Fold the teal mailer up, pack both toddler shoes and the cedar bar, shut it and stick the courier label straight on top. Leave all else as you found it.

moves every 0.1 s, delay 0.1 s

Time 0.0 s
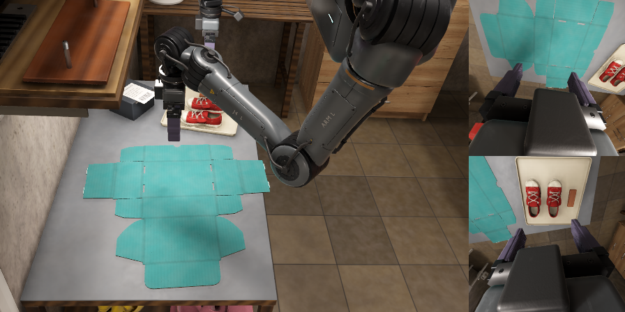C541 R493682577500600500495500600094e550584613 L476675470500600500495500600094e544649417

hold
R500497500 L500497500
R500490500e500491500 L500491500e500491500
R500482500e500482500 L500482500e500482500
R500477501e500477500 L500477500e499478500
R500476500e500476501 L500475500e499479500
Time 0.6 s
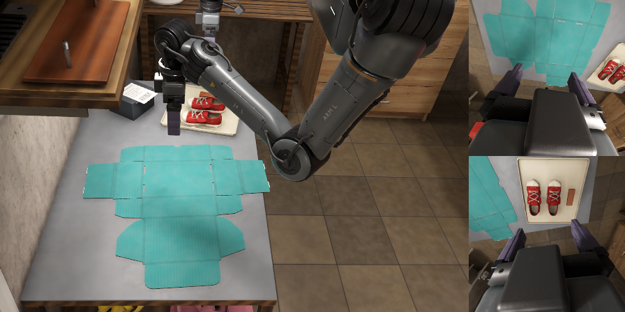C541 R493676577500600500495500600094e550579613 L476669470500600500495500600094e543645418

R500478500e500478500 L500478500e499479501
R500481500e500481500 L499481500e500480500
R500487500e500486499 L500487500e502481499
Le502489499
hold
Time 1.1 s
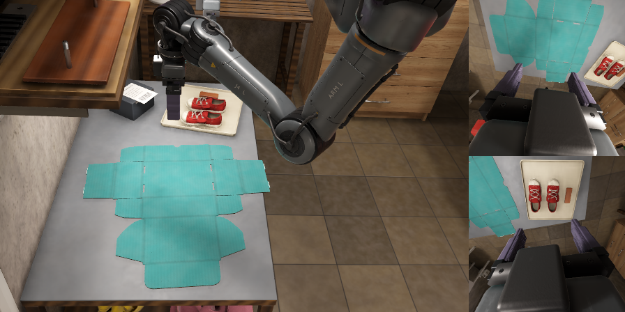C541 R493666577500600500495500600094e550568613 L476659470500600500495500600094e543634418

R501500499
hold
hold
hold
L502506499500497500500
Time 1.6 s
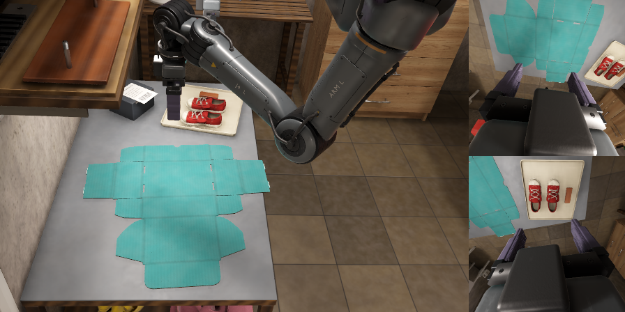C541 R493666577500600500495500600094e550568613 L476659470500600500495500600094e543633417

L508522497501491500500
L517541494501484499500
L527557491501478499500
L536567486501473499500
L545571482501471499500
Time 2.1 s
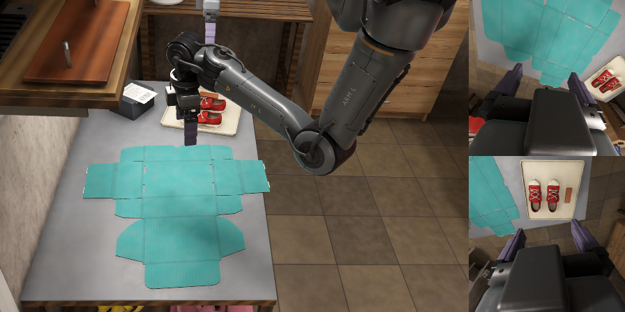C541 R493666577500600500495500600094e550568613 L483676468501600501473499596094e553636413

L550568479500471500500
L551560478499473501500e547499479
L546547480498478501500e538497480
L535532484499485501500e526496486
L519516492499492501500
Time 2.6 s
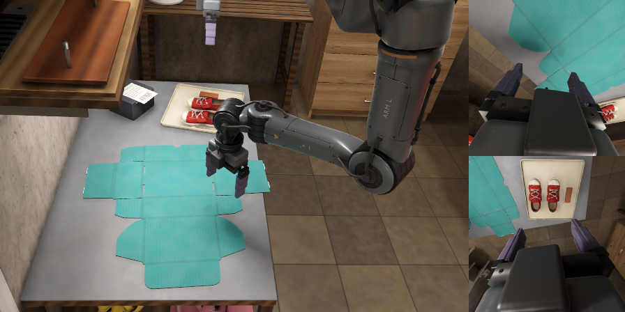C541 R494666576500600500495500600094e550568613 L512712457500600500427500568094e578637403

L507506497500497500500
hold
hold
hold
hold
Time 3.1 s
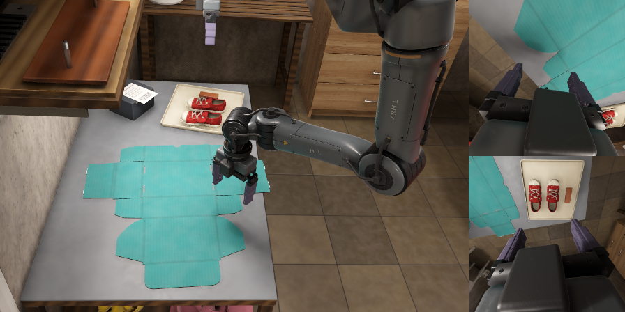C541 R493666577500600500495500600094e550568613 L515715456500600500424500565094e582636402

R499501500
R496505499500499501500
R492511496499498502500
R489516494499497502500
R486520492499496502500
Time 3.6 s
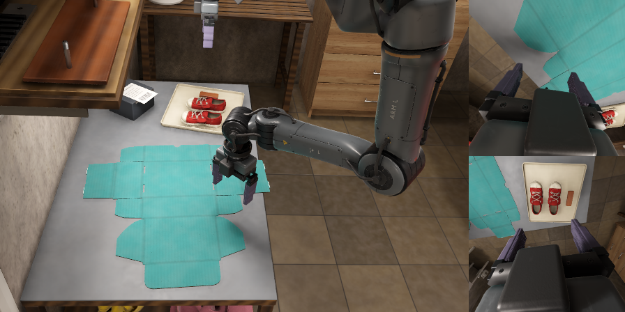C541 R491669576498600499493501600094e550571612 L515715456500600500424500565094e582636402

R484524488499495502500
R482529484499493503500
R480532480499492503500
R480535475499491502500
R480535470499490501500
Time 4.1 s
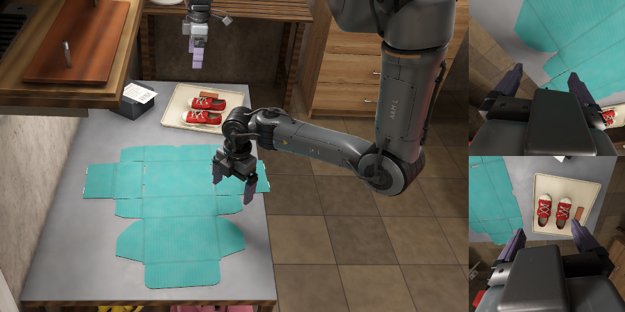C541 R482685567495600496481503598094e546589605 L515715456500600500424500565094e582636402

R481535464500488501500e483540469
R481534459501487501500e482539465
R483533454501486500500e480535462
R484529452501484499500e478531461
R486524450501484499500e478526460
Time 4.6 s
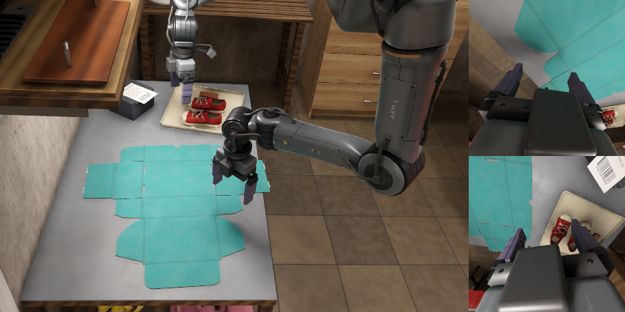C541 R472704544496600495457503590094e537610587 L515715456500600500424500565094e582636402

R488520450502484499500e480521460
R490516453502485499500e481516462
R492512457502486499500e483513465
R493509462502487499500e485510469
R495506467502489499500e488506474
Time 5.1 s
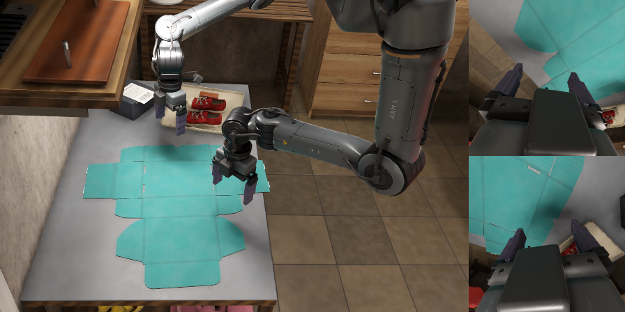C541 R467713520499600498434501576094e526621565 L515715456500600500424500565094e582636402

R497503475502491500500e491504480
R498502483501494500500e494502487
R499501492500497500500e497501493
R499500497500499500500
R500500500
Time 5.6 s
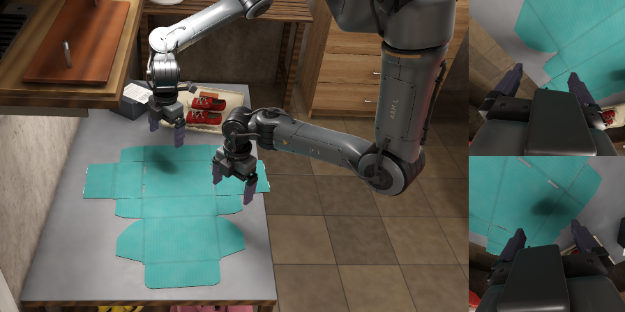C541 R466715508500600500424500565094e522623555 L515715456500600500424500565094e582636402

hold
hold
B501499500
B508492500
B519482500
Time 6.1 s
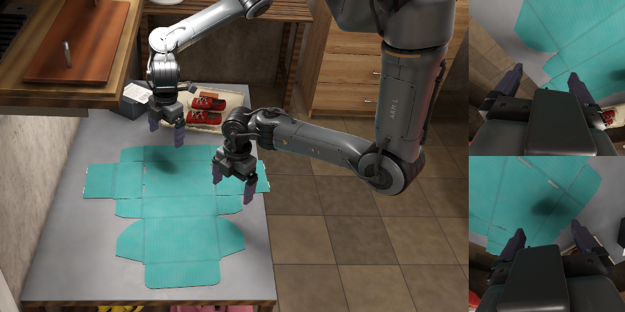C541 R466715508500600500424500565094e522623555 L515715456500600500424500565094e582636402

B528474500
B530473501
B524479501
B512489500
hold
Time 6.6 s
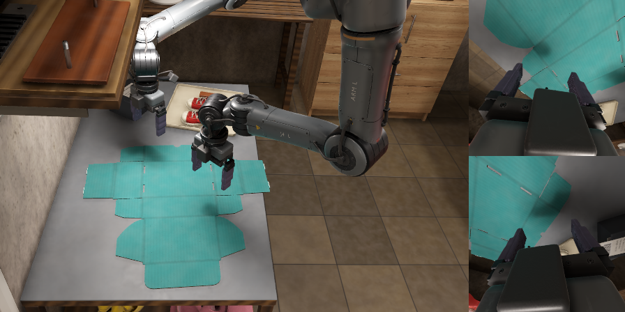C541 R451714520500600500424500565094e508623566 L500715468500600500424500565094e569636413

hold
hold
hold
hold
hold
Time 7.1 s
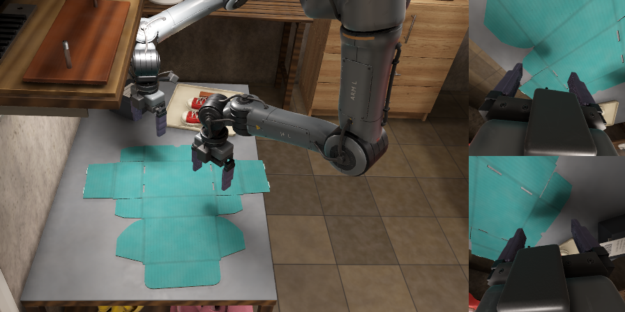C541 R452715520500600500424500565094e508623567 L501715467500600500424500565094e568636414

hold
R500506500500500500460 L500506500500500500460
R500512500500500500460 L500513500500500500460
R500516500500500500460 L501516500500500500460
R500518500 L500518500
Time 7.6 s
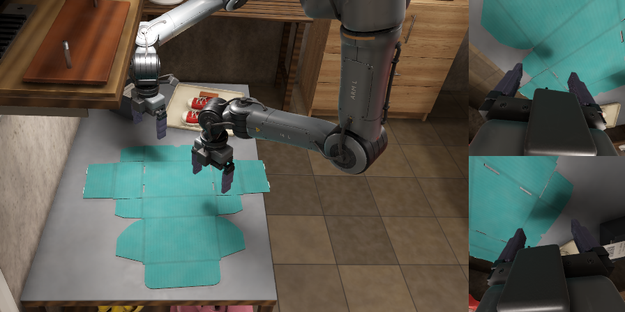C541 R452718520500600500424500565094e508623566 L501719468500600500424500565094e568636415

R500521499500500500460 L500521500
R500523499500500500460 L500522500500500500460
R500522500500500500460 L500522499500500500460
R500521500500500500460 L500521500500500500460
R500519500500500501464 L500519500500500500463
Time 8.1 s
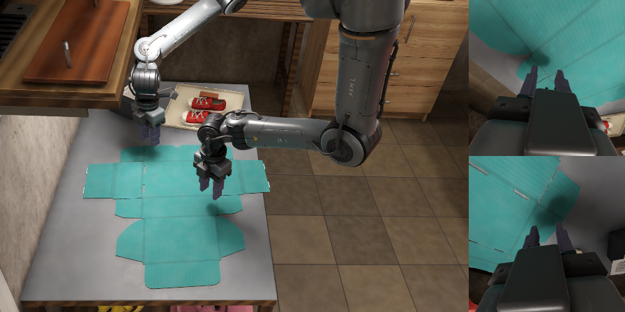C541 R452729520501600500424500565036e506624561 L501729467500600500424500565037e567636420

R500517500 L500517500
R500514500 L500514500
R500511500500500500500 L500511500
R500509499 L500509500
R500508500 L500508500
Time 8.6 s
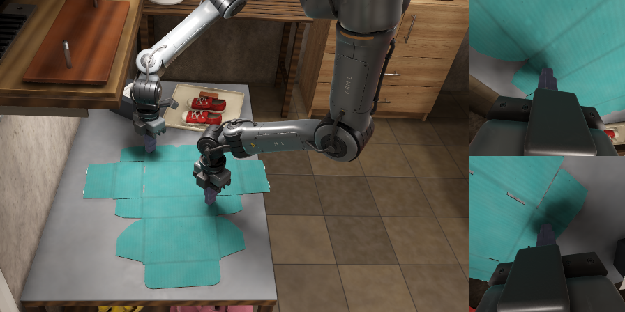C541 R452738520500600500424500565000e504624556 L501738467500600500424500565000e564636424

R500507500 L500507500
R500506500 L500506499
R500505500 L500505500
R500504500 L500504500
R500504500
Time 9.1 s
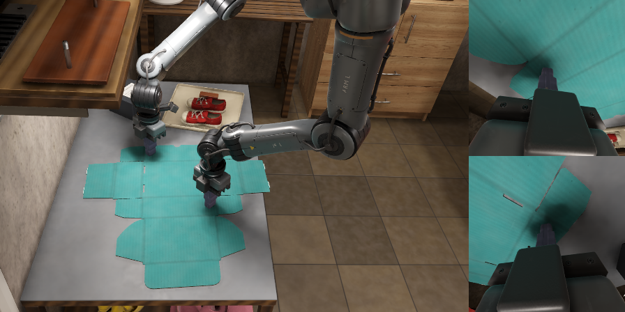C541 R452741520500600500424500565000e503624552 L501741467500600500424500565000e563636425

hold
hold
R503504501500504500500 L495504494500504500500
R507503502500509500500 L489503488500509500500
R512504502500512500500 L482504481500512501500
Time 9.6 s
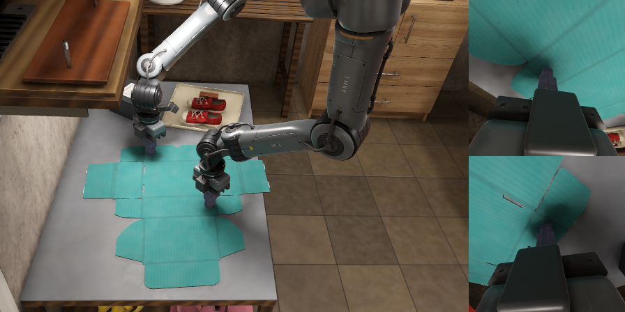C541 R452741520500600500426500568000e504624552 L500741467501600500427500568000e563636425

R515503501500514500500 L481504479500514501500
R519504501500515499500 L482504478500514500500
R520504500500515499500 L482504478500514500500
R521504498500515500500 L482504478499514501500
R521504497500514500500 L483504479499514501500
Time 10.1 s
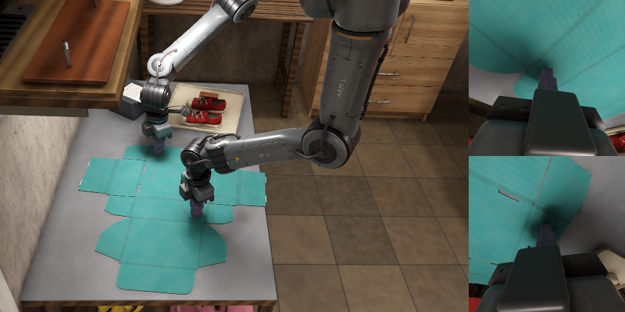C541 R459741521500600500447500585000e512628557 L491741457500600501447500585000e558637420

R520504496500512499500 L485504481500513500500
R518504496500511499500 L488504485500511500500
R514504497 L493504489
R507504499500502499500 L498504494499502500500
hold
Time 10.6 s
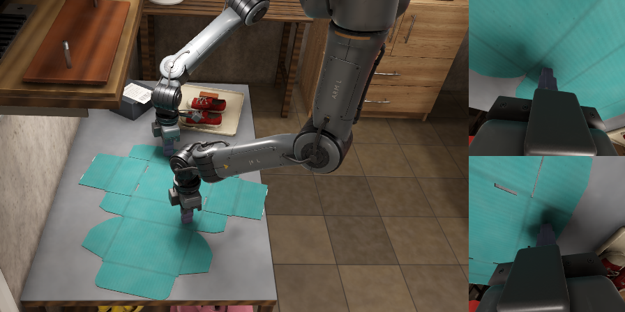C541 R466741519499600500463500593000e520631560 L485741452500600501463499593000e553637416

hold
R503490496499498500500 L500497497
R502479489498495500500 L501490497
R500482469496486501500 L507485496500499500500
R503492449493477501500e487499486 L513485490500497500500e520498486
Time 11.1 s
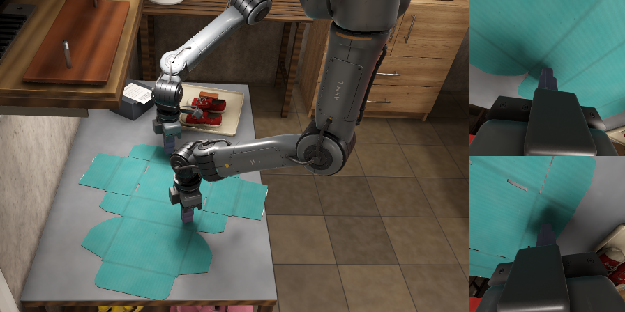C541 R467736516499600498457502591000e522631562 L486738451500600500463500593000e554637415

R507497436491473501500 L521492481500496500500
R508498436491472501500 L526498477500495500500
R509498438491472502500 L528500478500495500500
R509498438491472502500 L526501478500495500500
R508498439491473502500 L520505481500496500500
